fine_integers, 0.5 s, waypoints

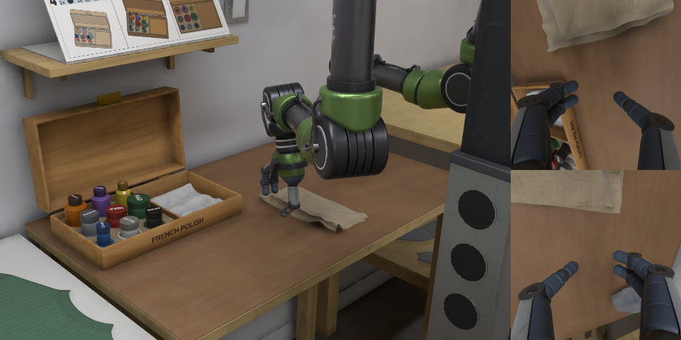R 470 -221 909, 32 7 -95, 93 17 32, 50, tips 0 -34 146, 12 33 147, -12 33 147. L 380 76 904, 39 -12 -91, -89 19 -41, 51, tips 0 35 145, 12 -33 147, -12 -33 147. Base. Camera -586 964 1527, 70 -60 -39, -64 -76 1
46963,-22142,90933,18675,22387,3849,5027,0,-3446,14583,1152,3298,14676,-1152,3283,14675,37968,7592,90413,-17948,22252,-5055,5086,0,3456,14536,1152,-3347,14677,-1152,-3333,14655,0,0,0

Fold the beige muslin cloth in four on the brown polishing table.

44297,-23850,91120,8363,27992,2151,5367,0,-3600,14580,1152,3498,14676,-1152,3483,14675,38897,8691,90616,-7724,27103,-3572,5457,0,3699,14534,1151,-3473,14676,-1151,-3533,14655,-1,-4,1
